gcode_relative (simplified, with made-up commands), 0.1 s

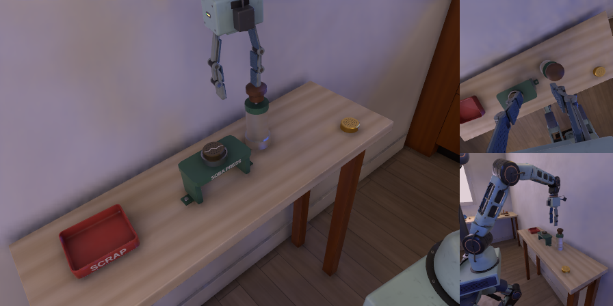R 525 126 209, 0 -1 -100, -3 -100 1, 69. Base. Camera -41 432 597, 67 -32 -67, -49 -87 -8

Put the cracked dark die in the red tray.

G91 G1 X-8.2 Y18.4 Z-9.3 A-0.1 B-0.1 C1.9 S69.0
